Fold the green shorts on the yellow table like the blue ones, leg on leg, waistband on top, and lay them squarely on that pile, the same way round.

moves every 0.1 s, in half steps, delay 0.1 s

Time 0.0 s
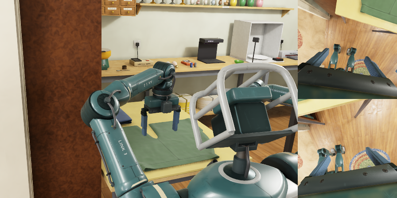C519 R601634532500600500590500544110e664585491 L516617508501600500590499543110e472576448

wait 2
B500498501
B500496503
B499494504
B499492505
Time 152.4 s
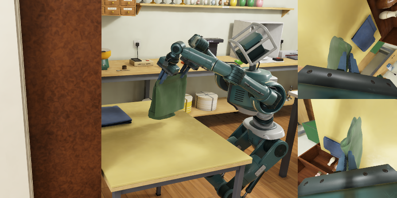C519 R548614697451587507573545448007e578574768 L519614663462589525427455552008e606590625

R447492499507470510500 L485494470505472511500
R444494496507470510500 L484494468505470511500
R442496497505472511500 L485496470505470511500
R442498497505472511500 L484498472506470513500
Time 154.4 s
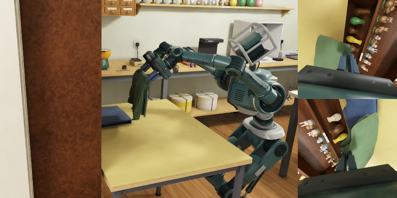C519 R490612698435561454559578520007e565597785 L501612654426562473441422480008e608581632

R473498503499490507500 L494498507499488507500
R476498504498492505500 L493500505499490507500
R480498504500492504500 L495500504500492504500
R486498504500492504500 L496500502499492503500
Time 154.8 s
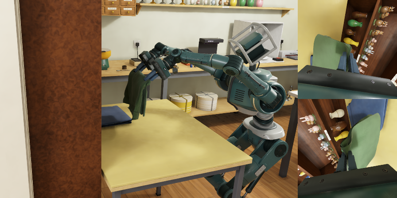C519 R485612698437558448554581524007e564600785 L500612656426558467447419476008e607581637

R490498502 L498498501499494503500
R493500503499498503500
R496500502 L499498498
hold
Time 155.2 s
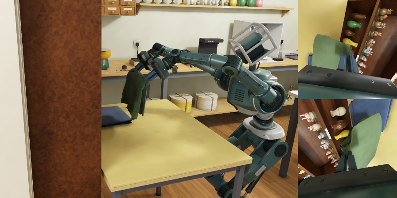C519 R483612698437556446552582525007e563602784 L499612656426558464448418475008e606581639

hold
hold
hold
hold
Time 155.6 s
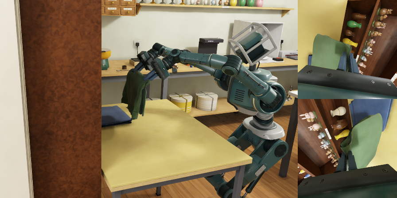C519 R483612698437556446552582525007e563602784 L499611656426558464448418475008e606582639

hold
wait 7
B502497500
B506492501
L500500500 B510486503
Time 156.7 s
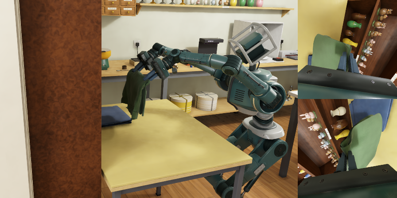C519 R483612698437556446552582525007e563602785 L499611657426557465448418475008e605582640

B513481504
B517477504
B520473505
B522469506
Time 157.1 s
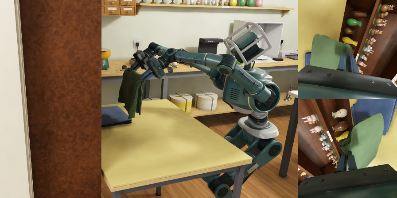C519 R476612702438556445551582526007e555602789 L493611661427557464449418474008e599582645

B524466506
B526464506
B527463507
B527463507
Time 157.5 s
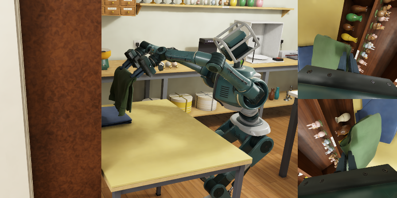C519 R462612710439556444551582526007e540602798 L480611668427557463449418473008e587582654

B527463507
B526464507
B524466507
B522469506
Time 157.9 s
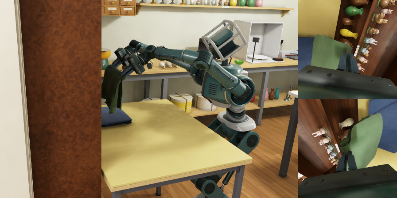C519 R447612717440556443550582527007e523602807 L465612676428558461450418472008e572582664

B520473505
B517476504
B514481503
B510486503
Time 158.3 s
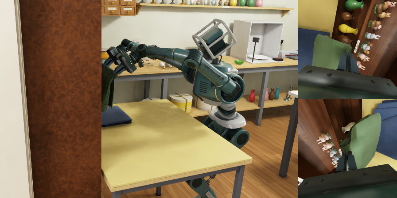C519 R435612723441556442550582528007e510602814 L454612682429558460450418472008e562582672

B506491502
hold
hold
hold
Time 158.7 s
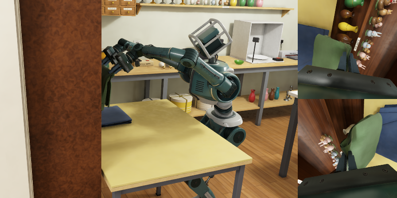C519 R431612725441556442550582528007e505602816 L450612685429558459450418471008e558582675

hold
hold
R500500500 L500500500
hold
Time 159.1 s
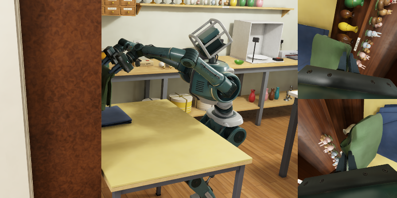C519 R431612725441556442550582528007e505602816 L451612684429558459450418471008e558582675

hold
hold
hold
hold
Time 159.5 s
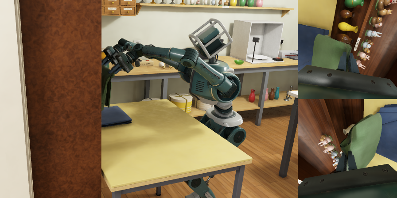C519 R431612725441556442550582528007e505602816 L450612684429558459450418471008e558582675

hold
hold
hold
hold
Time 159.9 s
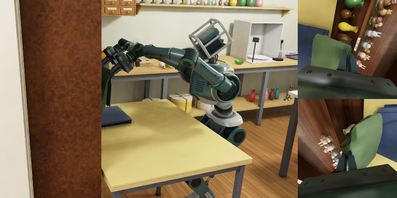C519 R431612725441556442550582528007e505602816 L450612684429558459450418471008e558582675

hold
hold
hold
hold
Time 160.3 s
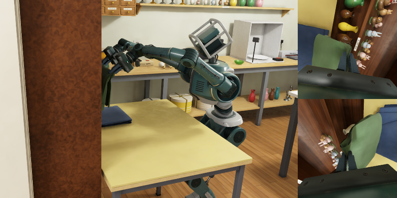C519 R431612725441556442550582528007e505602816 L450612684429558459450418471008e558582675

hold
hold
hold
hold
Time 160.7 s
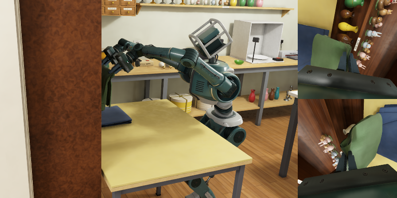C519 R431612725441556442550582528007e505602816 L450612684429558459450418471008e558582675

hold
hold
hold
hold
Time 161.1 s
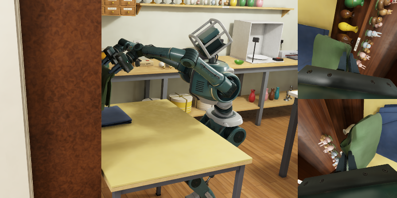C519 R431612725441556442550582528007e505602816 L450612684429558459450418471008e558582675

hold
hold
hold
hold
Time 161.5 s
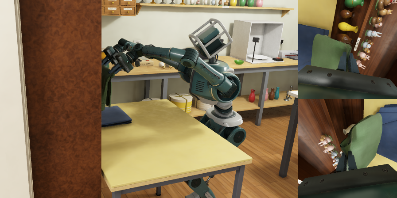C519 R431612725441556442550582528007e505602816 L450612684429558459450418471008e558582675

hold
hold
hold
R500498500 L499498498
R497498499
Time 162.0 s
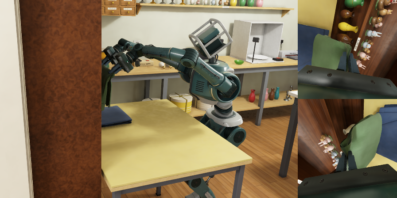C519 R431612725441556442550582528007e505602816 L450612684429558459450418471008e558582675

R494498496499500503500 L496498495499500503500
R491498495 L493498494
R489498494499500503500 L490500491497500503500
R486498493498500505500 L487500490497500503500
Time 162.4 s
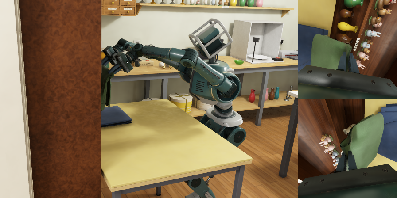C519 R430612724441555442549582528007e505602815 L450611684429557459451418472008e557582675

R483500492498500505500 L484500487496500506500
R480500489496500506500 L481498486496498506500
R477500486496500506500 L479500483496498506500
R474502485497500508500 L477502482496500506500
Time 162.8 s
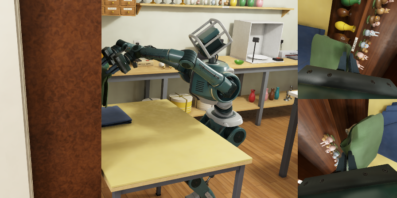C519 R427612722439553440547584526007e504603812 L446612682427554458453416473008e556584676

R473502483497500508500 L474504481495500509500
R471506484497500508500 L472508482495498509500
R468510488495500509500 L470510482494498507500
R468514488495502509500 L470514482496500506500
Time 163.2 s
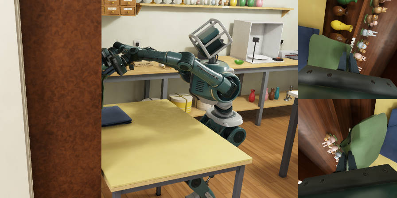C519 R421613718437548439543587525007e503606807 L441613678424549456458413476008e553587677

R468516488497502508500 L471516484496500506500
R470520487497500508500 L473520483497500508500
R474522490496500506500 L477524486497500508500
R480526494496500506500 L480528489496500506500
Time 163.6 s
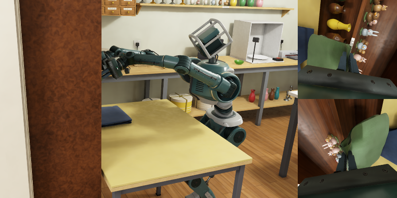C519 R415617715435543438538590522007e502609802 L434616675422545455461410478008e549593679

R488528497 L489530494e489526496
R495532502 L497532497497498503500
R504534505 L506534499
R509536507 L511534504
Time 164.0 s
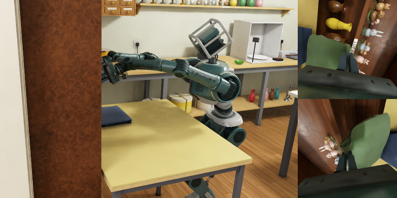C519 R412623714434541437536591521007e501613801 L432623674421541454464409480008e547598678

R513534510 L516534506500500500500
R518534512 L520536506502500499500
R522534515502502499500 L524534509501500497500e506502478
R522534516501502497500 L524532511501500497500e505506476
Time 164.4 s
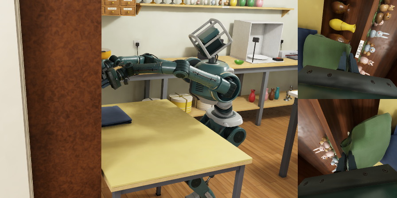C519 R415631715434540437536591521007e501616806 L434630675421541454464409480008e548597676

R524532516501500497500 L524532511e504506479
R526532515501500497500 L527532512503498497500
R527532517503500497500 L530532513
R530532518 L530530513
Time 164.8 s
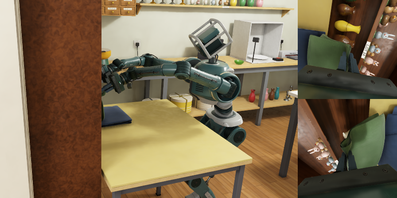C519 R420637718434542438537590521007e501617813 L439637678422543455463410479008e549598671

R530530518 L530530513501500497500
R530528518501500497500 L530526513
R527524517 L530524513501500497500
R524522516503502497500 L524522511
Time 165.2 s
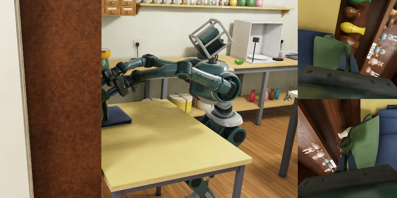C519 R426644721435544438539589522007e502619819 L446643681423545455461411478008e551597669

R522520515 L521518508501498497500
R518516512e506498519 L518516507
R516514511e505498515 L517512508
R512510508502500499500e503502512 L513510505
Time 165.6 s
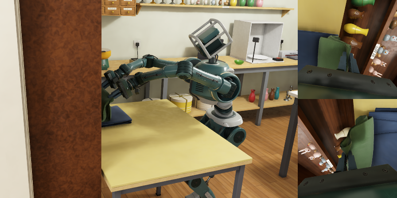C519 R430648724435545439540589523007e503620823 L450647683423546456460411477008e551597668

R509508507 L510506502502500499500
R507506506 L507506501
hold
hold
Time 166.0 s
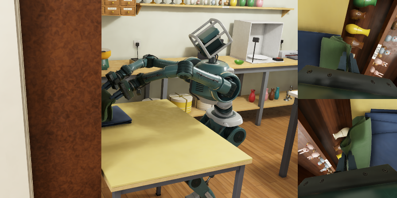C519 R433649725436546439540588524007e504621825 L452649684423547456459412476008e552597667

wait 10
R502502504 L502502499
R504506505 L505506502
R509512507 L510510502
R512516508501500497500 L514514503
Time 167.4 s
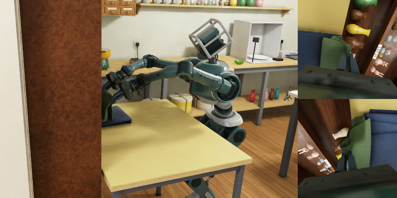C519 R433650725436546439541588523007e504621825 L453650685423547456459412476008e552597667

R517520508 L519520505499500498500
R519524509 L522524506501498497500
R522526510 L523526507501498497500
R523526512502500499500 L523526507
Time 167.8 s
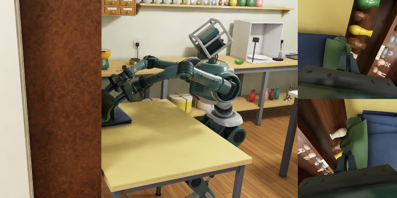C519 R437655726436547439542588524007e504623828 L457654686424548456458412476008e552597666

R524528511 L525526507
R522526510501502497500 L523526507501500497500e499500503
R522526510501502497500 L523528507
R520526511 L523526507
